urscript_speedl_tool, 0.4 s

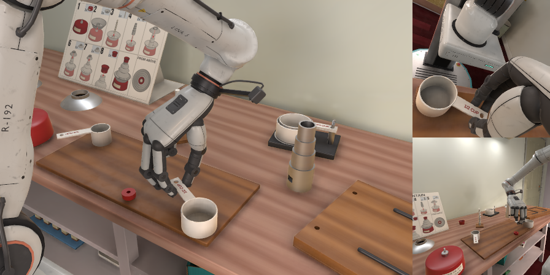R -61 487 661, 0 100 0, -87 -1 -50, 17, tips 21 45 176, 33 83 178, 8 84 177, -14 57 88, -30 57 79. Base. Camera 553, 0 50 87, 100 0 0

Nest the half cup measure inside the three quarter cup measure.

speedl(in_tool([-0.001, 0.001, -0.108, 0.00, 0.00, 0.00]), a=5)
rq_move(251)
set_thumb([0.000, 0.000, 0.000])
set_index([0.000, 0.000, 0.000])
set_middle([0.000, 0.000, 0.000])
set_ring([0.000, 0.003, -0.011])
set_little([-0.002, 0.003, -0.010])
set_base([0.000, 0.000, 0.000])
